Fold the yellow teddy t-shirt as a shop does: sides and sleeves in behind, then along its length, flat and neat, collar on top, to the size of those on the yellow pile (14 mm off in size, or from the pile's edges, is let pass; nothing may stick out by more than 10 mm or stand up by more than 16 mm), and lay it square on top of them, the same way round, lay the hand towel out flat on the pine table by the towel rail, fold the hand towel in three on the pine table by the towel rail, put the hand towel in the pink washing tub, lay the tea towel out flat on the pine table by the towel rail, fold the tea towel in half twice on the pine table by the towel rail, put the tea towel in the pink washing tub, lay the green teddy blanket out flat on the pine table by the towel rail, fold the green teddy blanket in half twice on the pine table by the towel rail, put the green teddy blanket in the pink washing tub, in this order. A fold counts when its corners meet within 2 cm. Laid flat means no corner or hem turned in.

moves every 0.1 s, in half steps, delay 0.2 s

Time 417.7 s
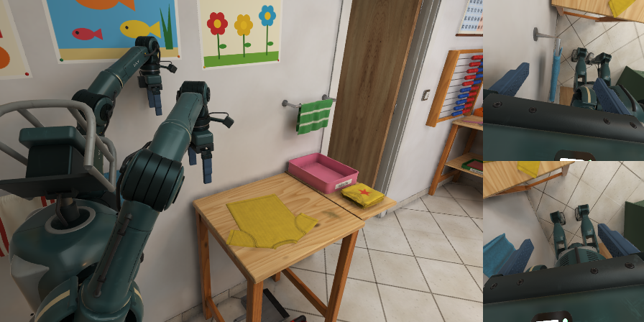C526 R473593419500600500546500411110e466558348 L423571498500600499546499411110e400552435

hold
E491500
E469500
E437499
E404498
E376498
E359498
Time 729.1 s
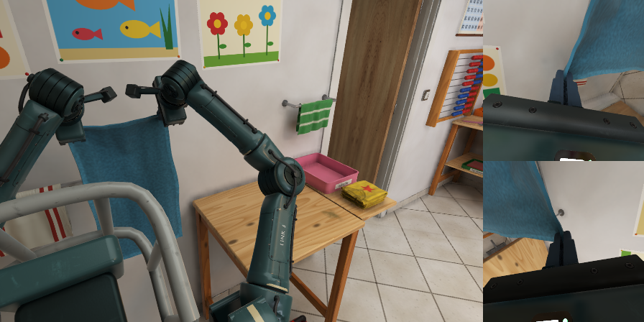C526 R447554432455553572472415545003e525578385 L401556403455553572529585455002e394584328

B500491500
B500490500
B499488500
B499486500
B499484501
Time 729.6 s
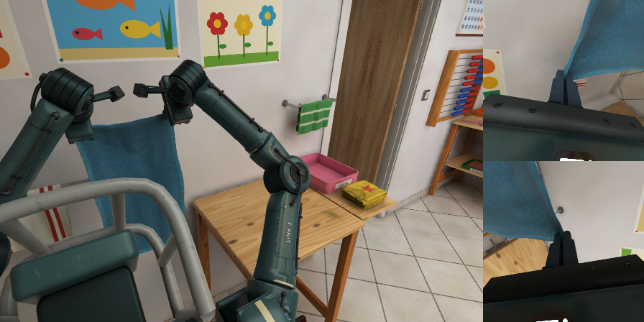C526 R451554434455553572472415545003e528578387 L405556406455553572529585455002e397584330

B500482501
B499480500
B499478500
B499477500
B499475500
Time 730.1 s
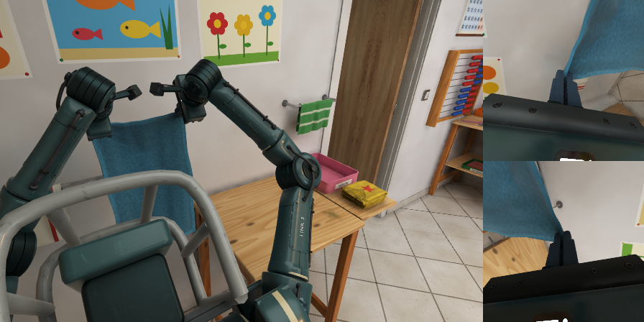C526 R459554439455553572472415545003e536578391 L413556410455553572529585455002e405584334

B499474500
B499472501
B499471501
B499469501
B498468500
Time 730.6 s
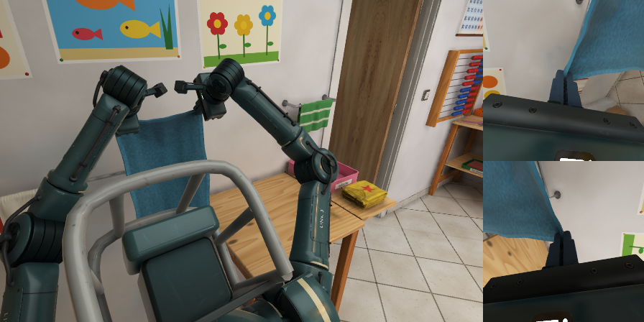C526 R471554446455553572472415545003e548578398 L425556417455553572529585455002e416584341

B498467500
B498466500
B499464501
B499463501
B499463501
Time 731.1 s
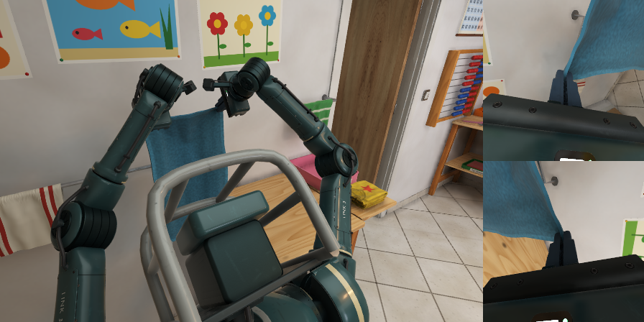C526 R486554454455553572472415545003e563578406 L440556426455553572529585455002e432584349

B498462500
B498461500
B498461501
B498460501
B498460501
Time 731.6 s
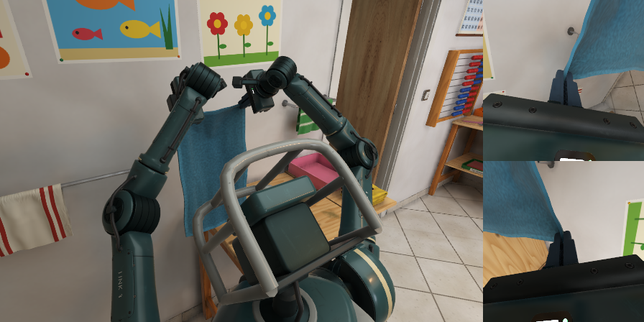C526 R504554465455553572471415545003e580578417 L458556436455553572529585455002e449584359

B499459500
B499459500
B498459501
B498459501
B498459501
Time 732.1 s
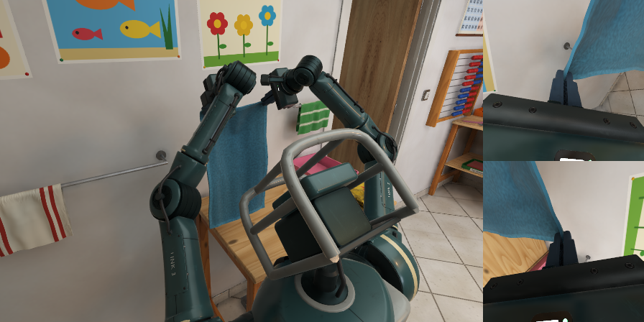C526 R522554476454553571471415545003e599578428 L477556447455553571529585455002e468584370

B498459500
B498459500
B498459500
B499460501
B499461501
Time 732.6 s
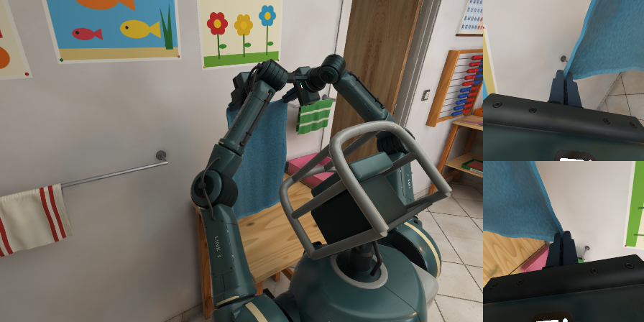C526 R542554487454553571471415545003e618578439 L496556458454553571529585455002e487584381

B498461501
B498462500
B498463500
B499464501
B499464501
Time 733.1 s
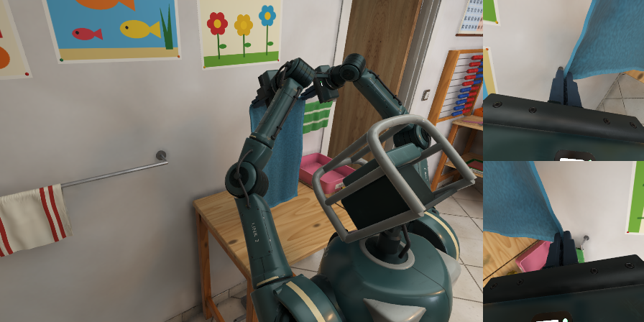C526 R560554497454553571471415545003e636578450 L514556468454553571529585456002e506584391

B499465501
B498466500
B498468500
B498470500
B499471501
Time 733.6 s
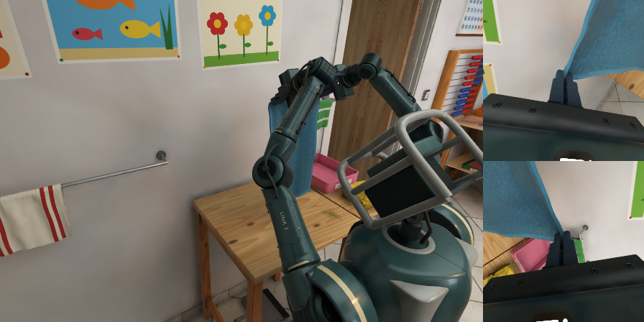C526 R575554507454553571471415545003e652578460 L530556478454553571529585456002e522584401

B499472501
B499473500
B499475500
B499477500
B499478501
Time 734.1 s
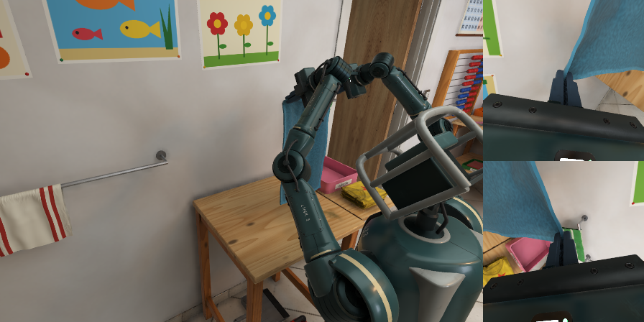C526 R588554514454553571471415545003e666578467 L543556485454553571529585456002e536584409

B499480501
B499482500
B499484500
B500485500
B500487500
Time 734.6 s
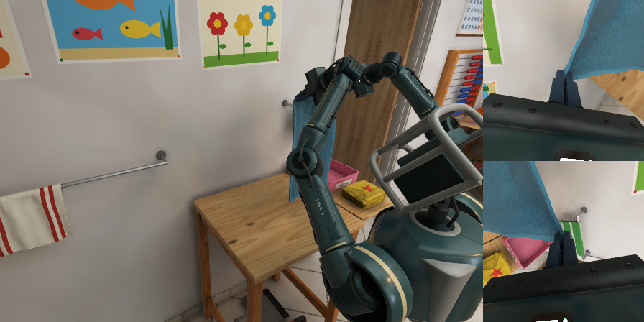C526 R598554520454553571471415544003e676578473 L552556491454553571529585456002e545584414

B500489500
B499491500
B499493500
B500496500
B500498500
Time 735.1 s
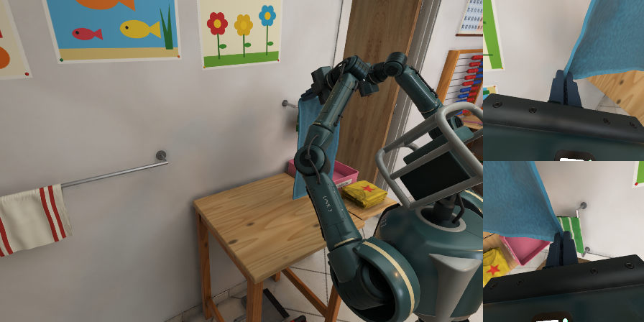C526 R603554523454553571471415544003e681578477 L557556494454553571529585456002e551584418

hold
hold
hold
hold
hold
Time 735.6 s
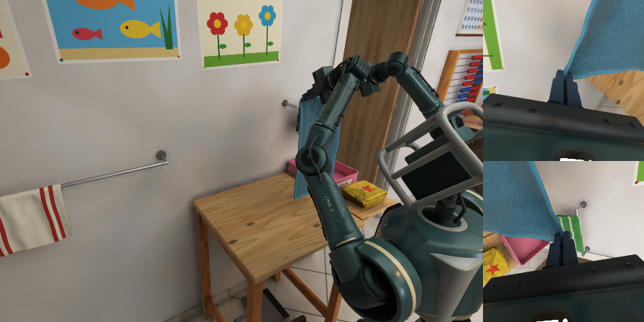C526 R604554523454553571471415544003e682578477 L558556494454553571529585456002e552584418

hold
hold
hold
hold
hold
